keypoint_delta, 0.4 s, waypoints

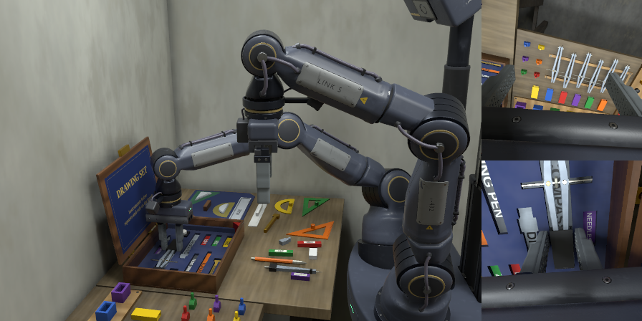R -196 671 1277, 1 100 0, -97 1 22, 31. L 33 351 890, 0 100 0, -8 0 -100, 110. Base. Camera 695, -1 33 94, 100 3 0

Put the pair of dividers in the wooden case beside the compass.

R503479499501500502500500500 L500500500500500500500500500 B500500500
